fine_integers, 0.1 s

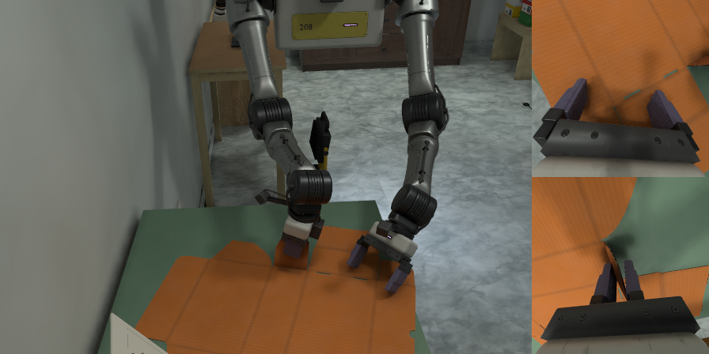R 610 -138 48, -7 -19 -98, -94 35 0, 16. L 680 26 23, 44 -55 -71, -78 -63 0, 94. Base. Camera 1487 -194 783, -85 0 -53, 2 100 -4
60957,-13820,4778,16949,-24317,1769,1643,67987,2625,2349,23723,-11396,9831,9377,0,0,0

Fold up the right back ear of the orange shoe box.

60754,-13813,4689,16930,-24325,1769,48,67397,2696,1468,23716,-11587,9601,9400,13,3,-2
